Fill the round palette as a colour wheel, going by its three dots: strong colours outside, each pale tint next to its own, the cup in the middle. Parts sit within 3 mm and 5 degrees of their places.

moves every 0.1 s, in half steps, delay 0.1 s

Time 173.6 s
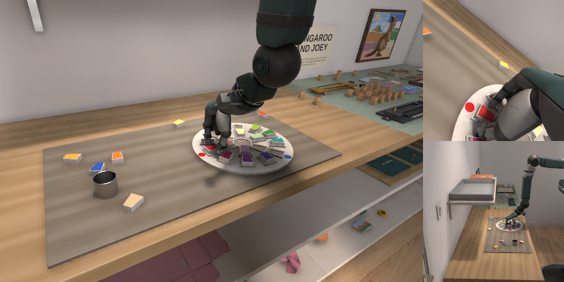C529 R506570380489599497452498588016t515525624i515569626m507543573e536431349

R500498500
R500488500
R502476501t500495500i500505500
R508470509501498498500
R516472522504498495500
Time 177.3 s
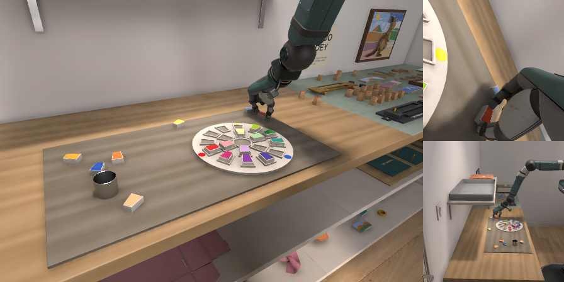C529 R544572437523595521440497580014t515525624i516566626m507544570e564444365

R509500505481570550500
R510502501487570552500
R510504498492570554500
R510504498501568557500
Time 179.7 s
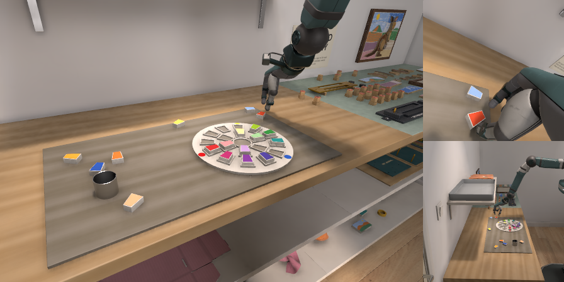C529 R546564436491600502488497599016t515525624i515570626m506542573e567436365

R494502492523428449500
R495506490530432450500
R496508489536438452500
R499512489537450461500
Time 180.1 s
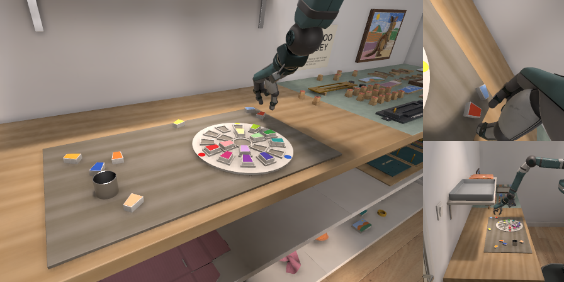C529 R546565436524594523439496579017t515525624i515570626m506543574e564436364

R501514490535462469500
R501518493527474478500
R500518494517484486500
R500512497510494495500
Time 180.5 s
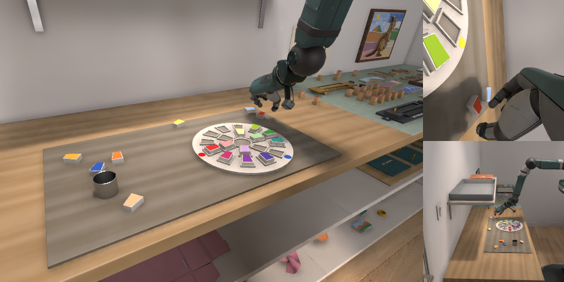C529 R546567435534578552418497557017t515525624i515570626m506543574e563441364

R500506500504498498500
hold
hold
R489504506500498500500
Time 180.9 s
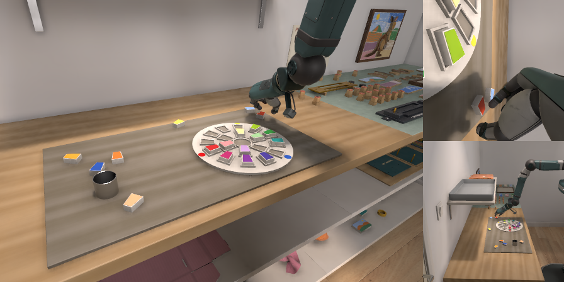C529 R546568435534575557416497554017t515525624i515570626m506543574e562444364

R480508511501496498500
R482516508501496498500
R492520503t500505500i500493500
R498514499
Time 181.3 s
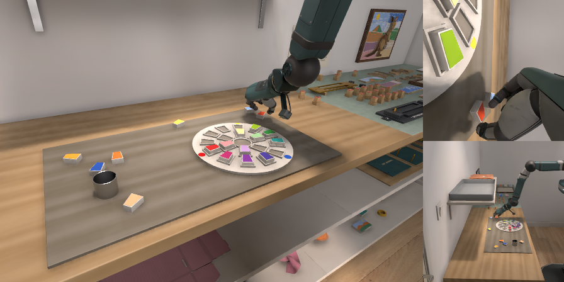C529 R544570437534574558415498553017t515525624i515570626m506543574e561446364

R498508499t500505500i500493499
R498504499t500504500i501492499
Rt500504500
Rt500502499i500497499
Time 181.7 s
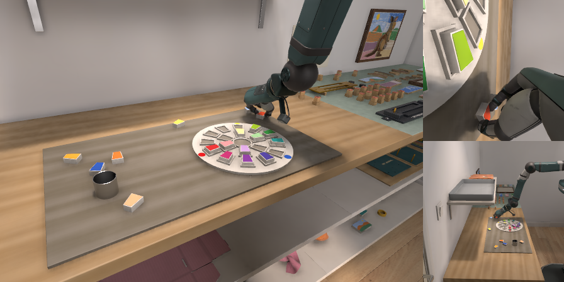C529 R543572437534574558415498552008t515529625i515563626m506543574e561449364

R500500500499502502500t501505498i501496498m500500498
R500500503491508508500m500500497
R500498506477520517500t501507499i501494499
R503496508462538531500m500500497
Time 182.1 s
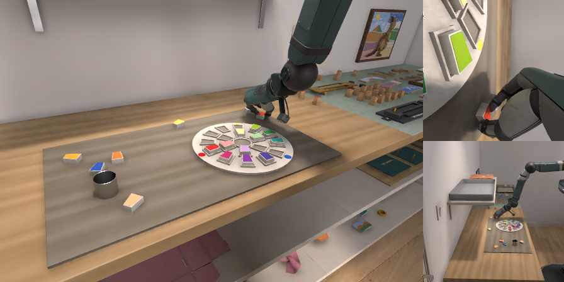C529 R543572437533576555416497554007t515530624i516561625m506543573e561448364

R506496511453556544500
R506496511455568551500m500500497
R506498508461574554500
R508500507473578556500m500500497
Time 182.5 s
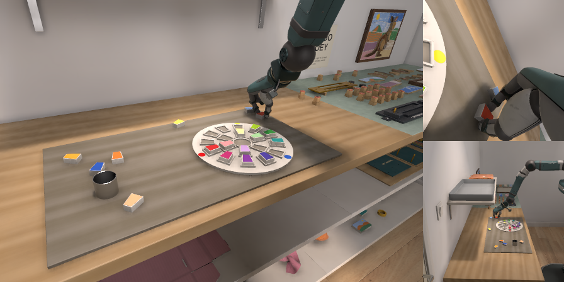C529 R544572437521596520442496581007t515530625i516561626m506544570e564445365

R510502504483578557500
R511504499491576559500
R511506496499574562500
R510508495509572566500
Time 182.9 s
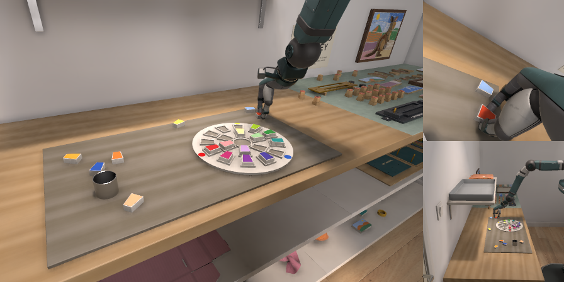C529 R544572437485599503496496600007t515531625i516561626m506544567e567445366

R511508494515564566500
R508508494517546554500
R505504494517530539500
R503488497511514520500
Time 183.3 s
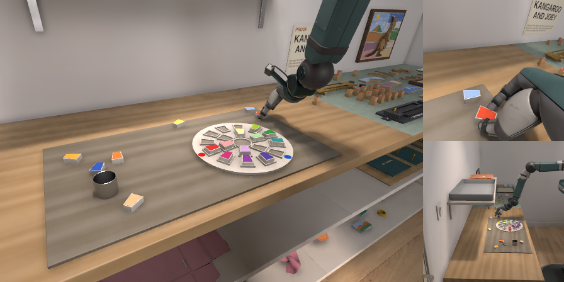C529 R545573437449582525541498591007t515531625i516561626m506544567e569450366

R500472497
R488462490500498500500
R475464473500492497500
R452470448500486494500
